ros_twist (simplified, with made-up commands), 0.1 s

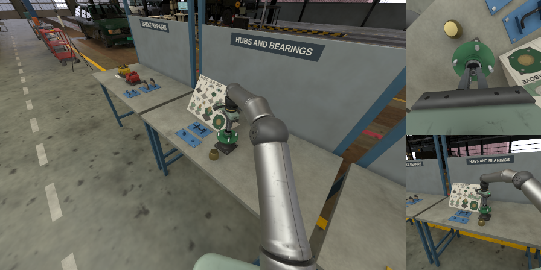R 705 186 154, 0 0 -100, 87 49 0, 15. Camera 14 170 699, 73 17 -66, 23 -97 0

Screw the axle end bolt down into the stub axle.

twist: {linear: {x: 0.000, y: 0.001, z: 0.000}, angular: {x: 0.01, y: 0.00, z: -1.97}}
gripper: {position: 0.000}
